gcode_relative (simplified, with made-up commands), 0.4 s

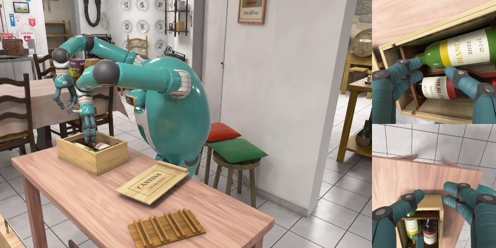R 459 -123 1038, -1 -1 -100, -86 -51 1, 28, tips 0 -23 146, 12 22 146, -12 22 147. L 406 129 952, 7 45 -89, 16 -89 -43, 32, tips 0 25 145, 12 -24 147, -12 -24 147. Base. Camera 576 1388 1441, -43 -84 -33, -90 44 3

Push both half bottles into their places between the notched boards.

T1 G91 G1 X0.0 Y0.0 Z0.0 A0.0 B0.0 C0.0 S28.5
T2 G91 G1 X8.9 Y-12.2 Z4.2 A-2.2 B2.6 C-16.5 S32.4
